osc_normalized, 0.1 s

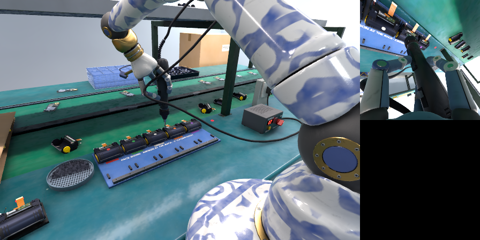R 597 -91 182, -16 -54 -83, 16 -84 51, 33, tips 0 -27 144, 19 13 148, -21 10 148. Base. Camera 41 283 399, 69 -57 -44, -63 -78 3

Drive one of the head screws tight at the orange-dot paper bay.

[0.000, 0.003, 0.012, 0.000, 0.000, 0.000, 0.74, 0.000, -0.035, 0.022, 0.036, 0.019, 0.045, -0.035, 0.020, 0.044, 0.000, 0.000, 0.000]
